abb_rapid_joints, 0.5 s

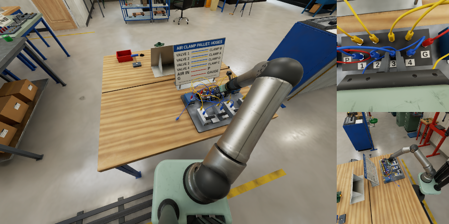R joints 36 45 10 91 40 26 -81, 652 -245 83, 52 16 -84, 29 -96 0, 13. Torso joints 594. Base. Head 0 55. Camera 5 150 715, 58 0 -82, 0 -100 0
MoveAbsJ [36.4,45.5,10.0,91.4,39.9,26.4,-81.1], vmax, fine, tool0;
g_MoveTo 13.4;
Set_torso [593.9];
Set_base [0.0,0.0,0.0];
Set_head [0.1,54.9];

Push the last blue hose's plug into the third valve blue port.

MoveAbsJ [36.5,45.6,10.1,91.4,39.9,26.2,-81.3], vmax, fine, tool0;
g_MoveTo 24.4;
Set_base [0.0,0.1,0.0];
